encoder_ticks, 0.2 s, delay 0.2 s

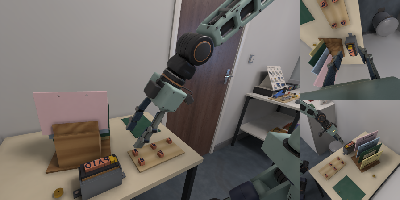R joints 28 19 36 120 -30 20 -9, 558 45 193, 46 6 -89, -58 78 -25, 60. Torso joints 334. Base. Camera 480 392 433, 12 -93 -35, -99 -15 7
2362,2262,2462,3409,1701,2271,1950,60,334,0,0,2048

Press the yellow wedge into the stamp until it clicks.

done
